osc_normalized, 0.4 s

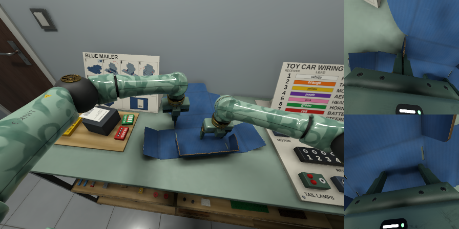R 538 -124 816, 12 3 -99, 20 -98 0, 87. L 582 59 869, 13 4 -99, 22 -97 -1, 2. Base. Head 8 46. Camera 169 12 1319, 69 10 -72, 14 -99 0

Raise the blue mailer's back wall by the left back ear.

[0.005, 0.001, -0.034, 0.000, 0.000, 0.000, -0.57, -0.054, -0.003, 0.009, 0.003, -0.114, 0.008, 0.93, 0.000, 0.000, 0.000, 0.000, 0.000]
